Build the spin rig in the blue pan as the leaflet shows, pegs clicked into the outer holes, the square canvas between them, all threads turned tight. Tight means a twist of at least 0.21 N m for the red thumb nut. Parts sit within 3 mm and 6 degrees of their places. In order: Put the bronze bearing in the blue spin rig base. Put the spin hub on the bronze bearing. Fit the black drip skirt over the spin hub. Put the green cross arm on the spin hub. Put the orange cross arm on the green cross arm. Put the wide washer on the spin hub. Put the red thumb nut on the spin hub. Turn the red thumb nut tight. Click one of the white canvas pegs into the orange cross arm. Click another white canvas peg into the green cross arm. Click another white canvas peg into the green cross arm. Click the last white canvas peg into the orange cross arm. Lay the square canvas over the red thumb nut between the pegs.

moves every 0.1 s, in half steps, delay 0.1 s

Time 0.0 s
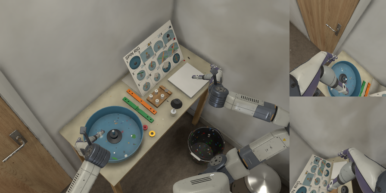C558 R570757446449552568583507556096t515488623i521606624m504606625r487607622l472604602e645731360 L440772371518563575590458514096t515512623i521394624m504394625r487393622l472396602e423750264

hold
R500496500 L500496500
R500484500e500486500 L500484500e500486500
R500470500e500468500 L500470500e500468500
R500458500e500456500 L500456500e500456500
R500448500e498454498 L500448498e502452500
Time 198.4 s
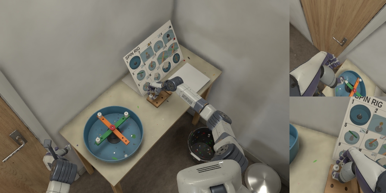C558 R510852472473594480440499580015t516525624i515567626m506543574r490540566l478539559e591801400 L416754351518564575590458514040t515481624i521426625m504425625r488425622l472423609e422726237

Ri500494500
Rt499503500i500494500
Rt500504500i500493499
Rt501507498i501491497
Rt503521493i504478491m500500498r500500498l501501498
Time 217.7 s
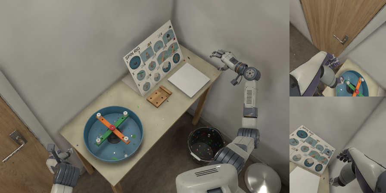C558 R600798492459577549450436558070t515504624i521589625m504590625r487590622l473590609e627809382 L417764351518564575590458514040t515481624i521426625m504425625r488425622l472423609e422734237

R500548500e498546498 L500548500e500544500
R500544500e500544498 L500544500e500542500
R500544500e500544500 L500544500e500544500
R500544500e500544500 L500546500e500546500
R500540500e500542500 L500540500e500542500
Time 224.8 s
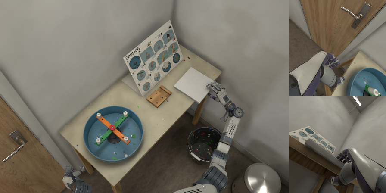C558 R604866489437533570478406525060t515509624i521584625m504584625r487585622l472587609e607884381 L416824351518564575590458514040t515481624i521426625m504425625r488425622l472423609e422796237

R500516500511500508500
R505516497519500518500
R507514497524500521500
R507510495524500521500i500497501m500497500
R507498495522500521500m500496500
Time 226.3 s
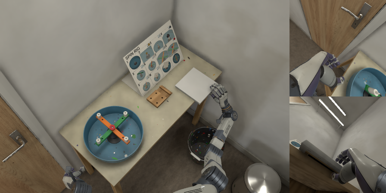C558 R606862488434492574506400494039t515521624i521575625m504575625r487575621l473576609e598881389 L416824351518564575590458514040t515481624i521426625m504425625r488425622l472423609e422796237

R498500500502498500500t500503500m500496500r500495500l500496500
R498500500502496500500t500494502i500498501m500496501l500496500
Ri500496500m500496500r500496500l500495500
Rt500497500i500495500m500495500r500496500l500495500
Ri500495500m500495500r500496500l500495500
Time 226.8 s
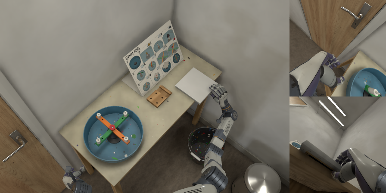C558 R606862488432491573506400494028t515524625i521567625m504567625r487569621l472570609e599880389 L416824351518564575590458514040t515481624i521426625m504425625r488425622l472423609e422796237

Ri500495500m500495500r500496500l500495500
Ri500495500m500495500r500496500l500495500
Ri500495500m500495500r500496500l500494500
Ri500495500m500495500r500496500l500494500
Rt500503500i500498500m500499500r500492500l500495500
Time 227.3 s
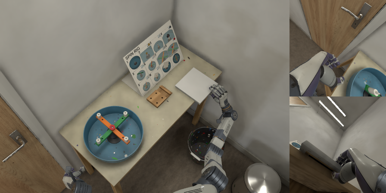C558 R606862488432491573506400494022t515523624i521560626m504561626r487562621l472562609e599880389 L416824351518564575590458514040t515481624i521426625m504425625r488425622l472423609e422796237

Rt501512498i500495498m500498499
Rt502521494i499490495m500496497
Rt502526491i499487494m500494497r501495498l501497499
Rr501494498
Rt502523492i499486495m500493498l501497499
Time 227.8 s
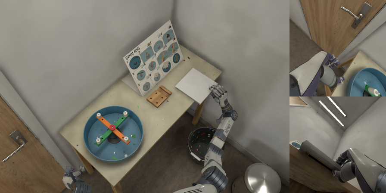C558 R606862488432491573506400493011t515531623i521557624m504558624r487558622l472558609e599880389 L416824351518564575590458514040t515481624i521426625m504425625r488425622l472423609e422796237

Ri499485495m500493498
Re508502493
Rt503523492e519504486
Rl500499500e526504483
Re528504483
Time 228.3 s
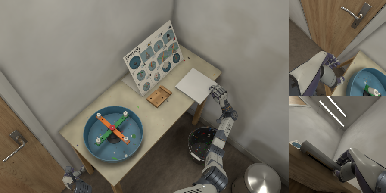C558 R606862488432491573506400493009t515532623i519555625m504556625r488556622l472556609e601881388 L416824351518564575590458514040t515481624i521426625m504425625r488425622l472423609e422796237

R500496500e524502485
R498480500e508504489
R500460500
R498446500
R493438494
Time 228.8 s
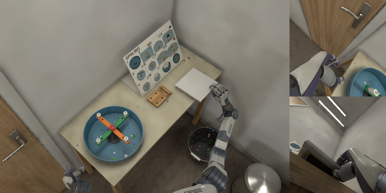C558 R606856488432491573506400494009t516532623i519556625m504556625r488556622l472556609e605882385 L416824351518564575590458514040t515481624i521426625m504425625r488425622l472423609e422796237

R477430483
R461422473
R446422464t501522491r500496498l499499500
R438426456502500500500e483528466
R431434451e483528464
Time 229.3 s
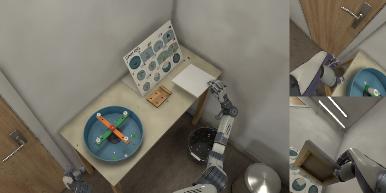C558 R597838482432492573505400494009t516533623i519556625m504556625r487555621l472555609e602886380 L416824351518564575590458514040t515481624i521426625m504425625r488425622l472423609e422796237

R427440450e481526465
R423444449504500501500i501484493m501494497l500499500e478522467
R421448447e482520470
R420452444e486518470
R420456444e489516473
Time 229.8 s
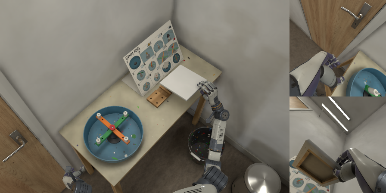C558 R577823469432491573505400493009t516533623i522556625m504556625r487555621l472555609e598893371 L416824351518564575590458514040t515481624i521426625m504425625r488425622l472423609e422796237

R420458444t500522492i498486494l499498500e493512474
R418460444504500501500e498508479
R416464444
R415466445
R416468444502498500500
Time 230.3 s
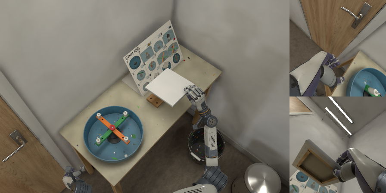C558 R555812454433490573505400491009t516533623i521556625m504556625r487555621l471554609e598896364 L416824351518564575590458514040t515481624i521426625m504425625r488425622l472423609e422796237

R416466444t499522492i499485494l501500500e563476509
R416468444e613440534
R412470441502500500500e628408564
R414478441502500500500l500498499e582408576
R412478441e528428579
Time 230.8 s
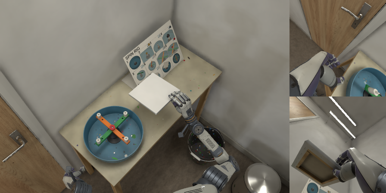C558 R532804439432490573504401490009t516532623i522556625m504556625r487555621l472555610e620884371 L417824351518564575590458514040t515481624i521426625m504425625r488425622l472423609e422796237

R414482443e484454576
R412482441e454472572
R412486443e430492563
R412488443502498500500e408510548
R410494440e395524531
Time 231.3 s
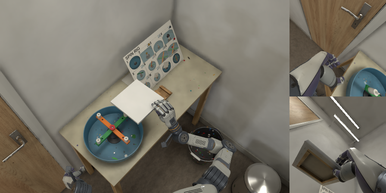C558 R509800424432489573505401490009t516532623i522556625m504556625r487555621l472554609e615872390 L417824351518564575590458514040t515481624i521426625m504425625r488425622l472423609e422796237

R410498440502498498500e387532515
R410506440e386534499
R412516441
R420528444
R432540453502500500500
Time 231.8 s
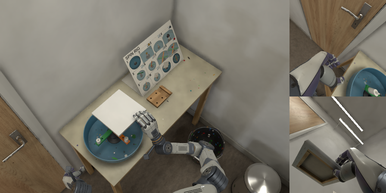C558 R486802408432489572504401488009t516532623i522556625m504556625r487555621l472554609e586880393 L416824351518564575590458514040t515481624i521426625m504425625r488425622l472423609e422796237

R454550468
R473554482
R489542494
R496522497l501498500
hold
